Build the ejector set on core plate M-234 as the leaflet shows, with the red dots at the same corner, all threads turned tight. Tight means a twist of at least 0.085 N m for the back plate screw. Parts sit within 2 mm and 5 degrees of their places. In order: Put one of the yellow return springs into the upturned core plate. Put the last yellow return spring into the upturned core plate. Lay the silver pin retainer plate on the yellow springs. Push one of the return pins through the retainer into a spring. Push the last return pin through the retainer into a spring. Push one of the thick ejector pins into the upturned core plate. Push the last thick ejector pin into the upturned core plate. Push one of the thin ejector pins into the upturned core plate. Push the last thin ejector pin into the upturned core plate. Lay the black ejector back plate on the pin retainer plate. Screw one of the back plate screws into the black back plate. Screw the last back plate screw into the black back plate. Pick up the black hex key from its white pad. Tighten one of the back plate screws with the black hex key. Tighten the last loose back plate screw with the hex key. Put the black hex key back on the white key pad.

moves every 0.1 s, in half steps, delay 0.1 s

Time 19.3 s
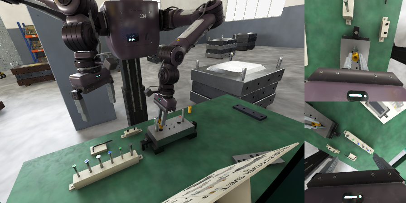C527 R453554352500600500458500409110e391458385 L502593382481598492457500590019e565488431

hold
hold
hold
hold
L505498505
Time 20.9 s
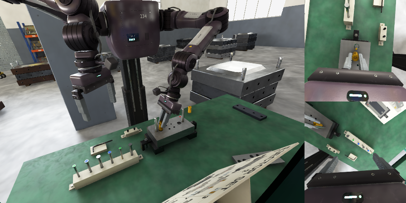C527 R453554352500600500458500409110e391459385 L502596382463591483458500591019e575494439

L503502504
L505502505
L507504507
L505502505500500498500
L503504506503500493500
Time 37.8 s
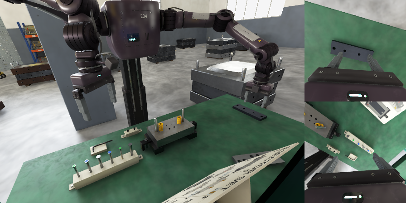C527 R453554352500600500458500409110e391459385 L641605430500600500556500417078e598493478

L505502503
hold
hold
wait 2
L494498501
hold
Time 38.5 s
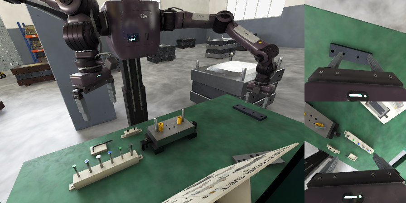C527 R453554352500600500458500409110e391459385 L642606430500600500556500417078e598495477

hold
hold
B500500497
B501500487
L496496501 B502500472
B502500458
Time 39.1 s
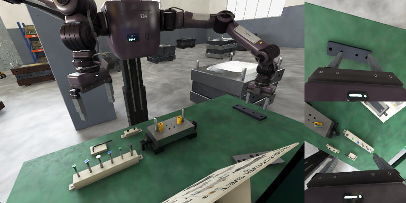C527 R450554353500600500456500410110e390459386 L641606425500600500554500416078e598495475

L494496499500500500500 B502501447
B503501438
B504500432
B504500429
B503500428
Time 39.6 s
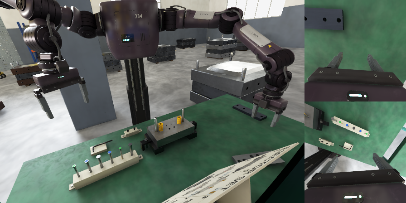C527 R421554358500600500437500423110e371459403 L623606386500600500534500406078e593495447

B503501430
B503501437
B503500446
B502500457
B502500469
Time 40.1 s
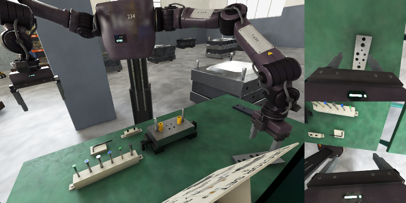C527 R392554371500600500420500440110e354459428 L595606351500600500510500401078e580495415

B501500483
hold
hold
hold
hold
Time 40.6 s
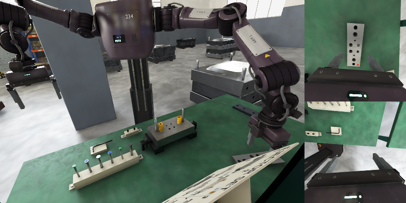C527 R387554375500600500417500444110e351459435 L589606345500600500506500400078e576495408

hold
hold
hold
hold
hold
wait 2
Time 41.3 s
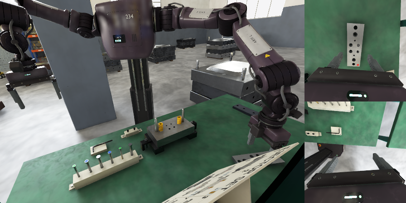C527 R387554375500600500417500444110e351459435 L589606345500600500506500400078e576495408

L505514505500498500500
L512532508500496500500
L512540510500496500500e482540491
L507538507500496500500e478540490
L503534506e475534489
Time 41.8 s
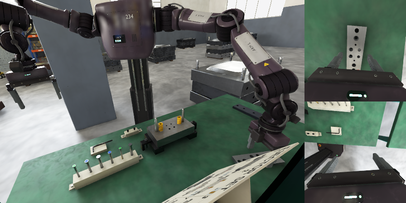C527 R387554374500600500417500444110e351459435 L592613346500600500508500400078e574500407

L498526502e476528491
L496514503
hold
hold
L501496504498500500460
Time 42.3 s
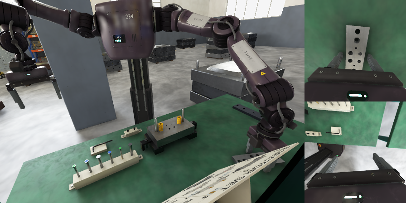C527 R387554374500600500417500444110e351459435 L592618346500600500509500400078e571505405

L501498504500500500460
L498498502500500500460
hold
L499496504500500498460
L499496504500500500460
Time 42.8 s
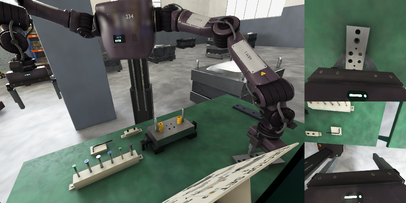C527 R387554374500600500417500444110e351459435 L592618346500600500509500400056e571505406

L499496504500500500490
L498496502500500500490
L498496502500500500490
hold
hold
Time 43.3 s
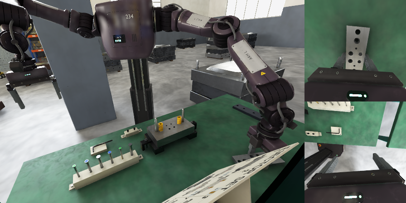C527 R387554375500600500417500444110e351459435 L592618346500600500509500400056e571505406

hold
hold
L491472508
L482448512500504500500
L465434519500524500500
L447430529500546500500
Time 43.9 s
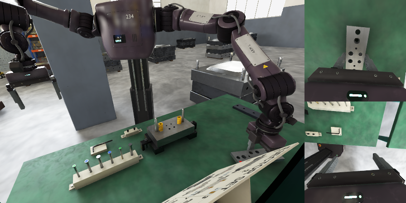C527 R388554374500600501417500444110e351459435 L590613347500600500505500400056e575501408

L436434535498560500500
L434442536498568500500
L436452535500570502500
L435456531502572502500
L437458531500572500500
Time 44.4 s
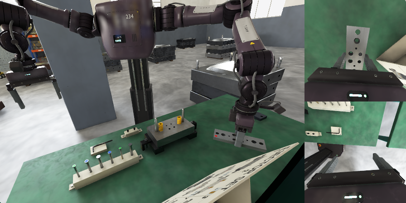C527 R387554375500600500417500444110e351459435 L573599356500600500447500416056e585488418

L439460532500570500500
L439462534500570500500
L439464532500570500500
L439466532500570500500
L439466530500572502500e500500500
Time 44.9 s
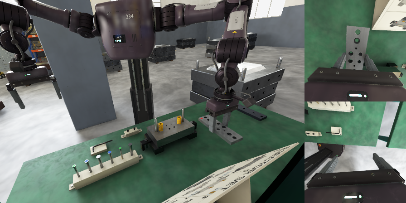C527 R388554375500600500417500444110e351459435 L557590365500600500405500469056e587484422

L439466532502572502500
L437468533500570500500
L435468533498570500500
L436468535500570500500
L432468536500570500500
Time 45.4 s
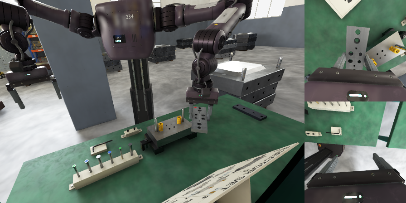C527 R388554374500600500417500444110e351459435 L540583373500600500407500537056e587483422

L430470538500570500500e480484471
L430472538500568500500e475482466
L432476536500562500500e468484461
L438484535500548500500e470488463
L447492531500534500500e471494465
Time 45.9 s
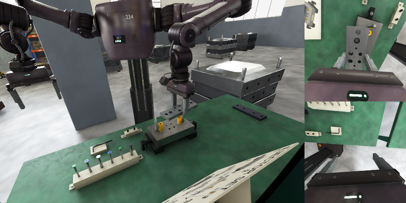C527 R387554374500600500417500444110e351459435 L521577383500600500448500585056e582479415

L460502524502518502500e471498469
L472510516
L487510509
L497504505
L500498502
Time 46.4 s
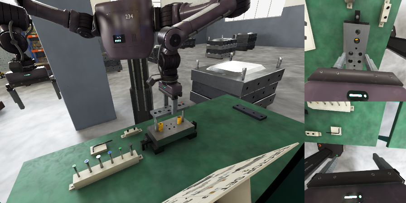C527 R387554374500600500417500444110e351459435 L513580387500600501458499591056e577480408

L500496502
hold
hold
L498498502498500498500
L498504502
L500508502
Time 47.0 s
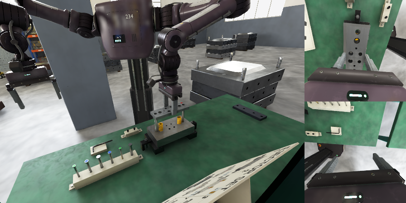C527 R387554374500600500417500444110e351459435 L513581387500600500457500591056e576480408

L500510502
L500512502
L501516504
L498516502
L498516502
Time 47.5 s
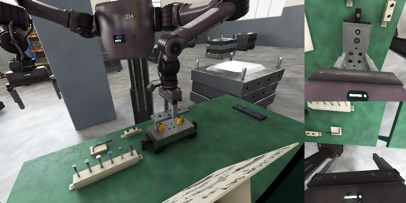C527 R387554374500600500417500444110e351459435 L513586387500600500458500591056e575482407

L501516504
L501516504
L498512502
L500506502
L500500502
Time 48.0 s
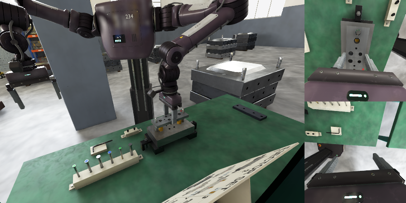C527 R387554374500600500417500444110e351459435 L513592387500600500457500591056e574485406

hold
hold
L498500502500500500514
hold
hold
hold
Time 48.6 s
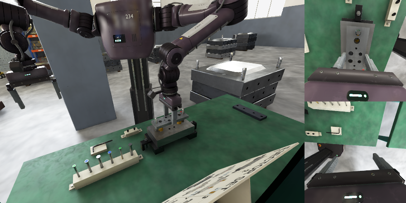C527 R387554375500600500417500444110e351458435 L513592387500600500458500591056e574486405

hold
L501500504
hold
hold
L504488501
L506466499
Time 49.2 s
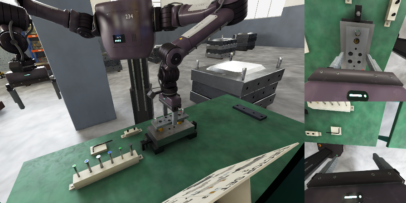C527 R387554375500600500417500444110e351459435 L513593387500600500458500591070e574486405

L513454495500496500508
L526456489500492500500
L541468480500488500500e523480526
L556484473500482500500
L571498466500474500500
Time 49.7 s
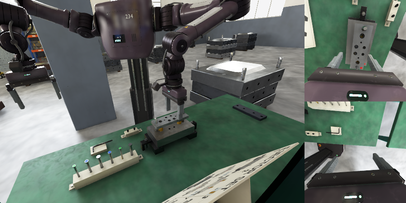C527 R387554375500600500417500444110e351458435 L518583384500600500453500588078e579481411

L581510457500468500500
L583516457500464500500
L582522459500464500500
L578524460500464498500
L576526461500464498500
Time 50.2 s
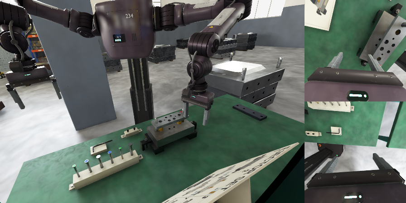C527 R387554374500600500417500444110e351458434 L540586372500600500428499570078e586483420

L574526461498464498500
L574530461498464500500
L576530461500464500500
L577532458500466500500e483510475
L579534458498466498500e480512471
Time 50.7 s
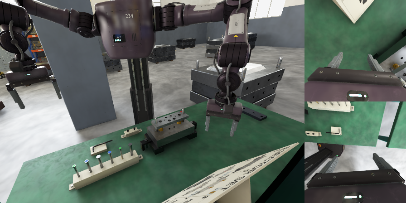C527 R387554375500600500417500444110e351458435 L561594361500600500409500541078e586487419

L583534455498466498500
L574532463500474500500
L557524470500484500500
L539516480
L522508489498498498500
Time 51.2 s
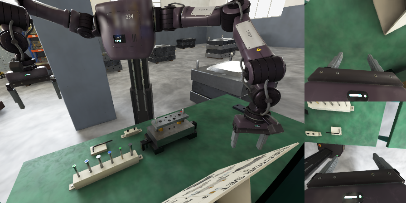C527 R387554374500600500417500444110e351459435 L581604349499600501401499516078e580492412

L510502498
L502500502
hold
hold
hold
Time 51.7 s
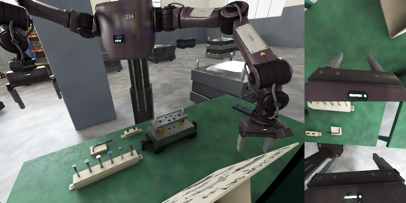C527 R387554375500600500417500444110e351459435 L584605347500600500401500515078e578493410

B500500503
B499500513
B498500527
B498499541
L503498504 B497499553
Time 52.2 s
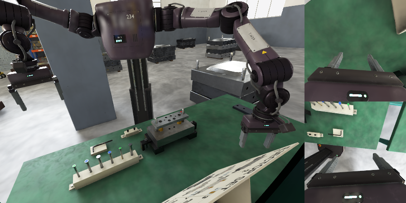C527 R393554370500600500421500439110e353459430 L592605355500600500400500509078e581493415

B496499562
B496499568
B496499571
B496499571
B496499569
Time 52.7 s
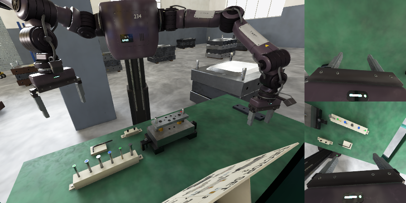C527 R424554358500600500438500421110e369459407 L620605391500600500401500484078e593493446

B497499564
B497499555
B497500544
B498500531
B499500518
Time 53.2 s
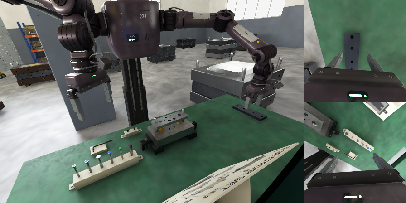C527 R451554353500600500456500410110e388459388 L635606427500600500407500464078e598493477

hold
hold
hold
hold
hold
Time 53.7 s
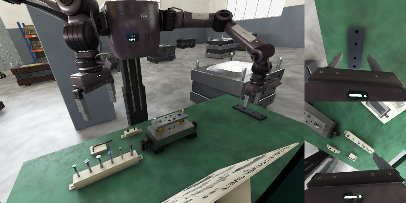C527 R453554352500600500458500409110e391459386 L636605430500600500407500462078e599493481

R511514506500490500500e516512487 L498498502
R524532508500480500460e526522479
R530552508500464500460e533532473
R532564508500448500460e537540470
R533570510500440498500e537544472
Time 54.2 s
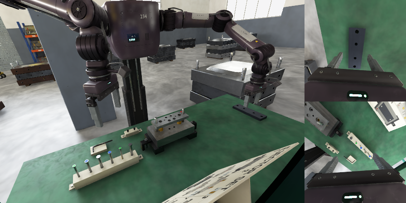C527 R459562354499600501478500402109e395463382 L636605430500600500407500462078e599493481

R533570510500436498460e542540475
R531572510498436498460e542540477
R528570509498442498460e539546480
R520558508500458498460e532540486
R511542504500474498472
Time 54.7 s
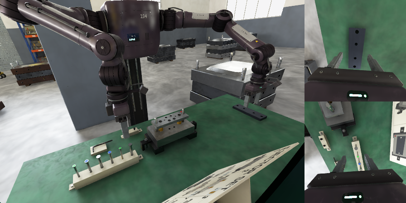C527 R468582356500600500535500406050e405474376 L636606430500600500407500462078e599493481

R504526501500488498500
R500516502500496500500
R498508502
hold
hold
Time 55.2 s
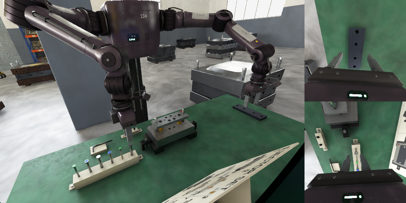C527 R470588356500600500543500410029e409478374 L636605430500600500407500462078e599493481

hold
R498508498
R499520496
R500528498
R498530498
R498528500
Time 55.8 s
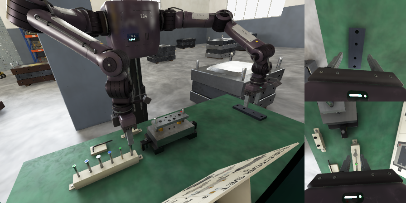C527 R470592356500600500542500409029e410481374 L636605430500600500407500462078e598493481

R496522501
R496512501
hold
hold
R498498502500500500471
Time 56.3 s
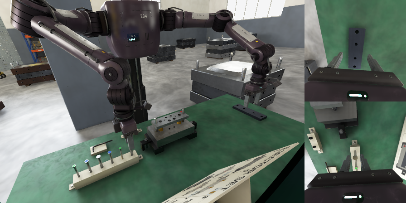C527 R470597355500600500543500410029e412484373 L636605430500600500407500462078e599493481

hold
hold
hold
hold
hold
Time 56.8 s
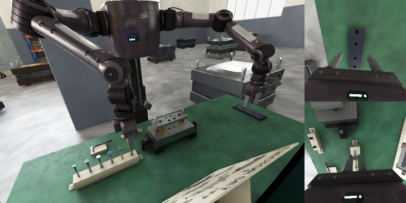C527 R470597356500600500543501410014e412484373 L636605430500600500407500462078e598493481

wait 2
R496476501
R498452500
R500438502
R503436504e499464504
R518436509
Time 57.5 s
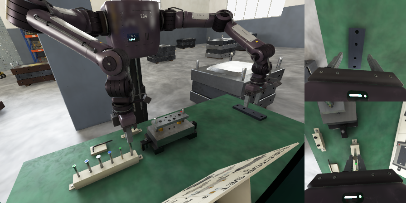C527 R470589355500600500542500409013e409480374 L636605430500600500407500462078e599493481

R536436515500500500500
R553440522
R567446532
R575450538
R578452544e567482501
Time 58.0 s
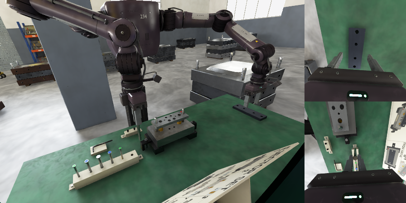C527 R482572360500600500542500409014e416472374 L636605430500600500407500462078e599493481

R579458550e570480505
R576462554e573484508
R574464557e569488511
R575464559e575478520
R572470563e579470527
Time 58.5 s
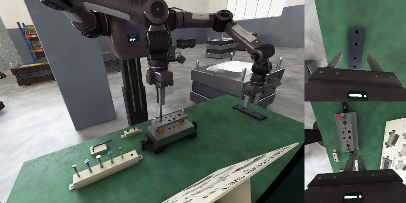C527 R504561374500600500542500409014e434467376 L636606430500600500407500462078e599493481

R566474565e572480526
R555482561e562494523
R545492552
R528500537
R512504522
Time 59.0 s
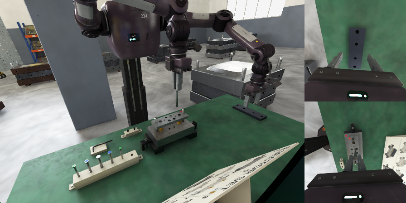C527 R522555390500600500542500409014e452462382 L636606431500600500407500462078e599493481

R504506509
R498506502
R496504501
R496504503
hold
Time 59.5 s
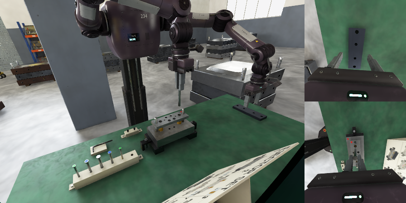C527 R524557392500600500542500409014e454463383 L636605430500600500407500462078e599493481

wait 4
R496498501
hold
R496498501
hold
hold
R496518501
R498540500
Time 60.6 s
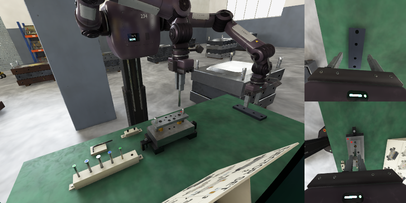C527 R524557392500600500542500409014e454464383 L636606430500600500407500462078e599493481

R498548500
R498544498
R496532501
R496520503
R496512503
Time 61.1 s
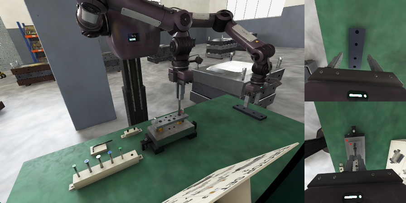C527 R525569392500600500543500409014e456470382 L636606430500600500407500462078e599493481

R496510501
R496506501
hold
hold
hold
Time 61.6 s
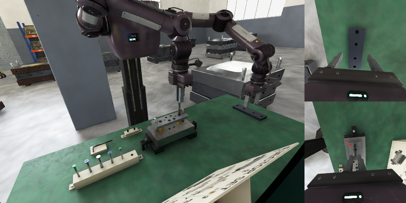C527 R524571392500600500543500409013e457472382 L636606430500600500407500462078e599493481

R498514502
R498530502e515516505
R496538503e515518505
R496538501
R496532501
